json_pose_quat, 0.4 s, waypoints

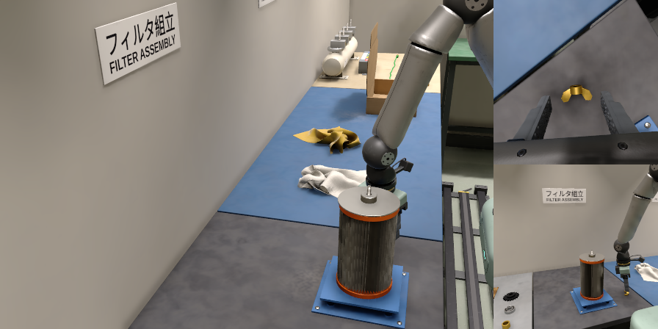R 365 42 854, -9 -15 -98, -85 53 0, 60. Camera 309 1178 1545, 31 -86 -42, -95 -32 -4
{"arm": {"position": [0.365, 0.042, 0.854], "rotation": [0.076, 0.484, -0.871, 0.043], "gripper": 0.060}}

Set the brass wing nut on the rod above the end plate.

{"arm": {"position": [0.365, 0.043, 0.816], "rotation": [0.076, 0.481, -0.872, 0.043]}}
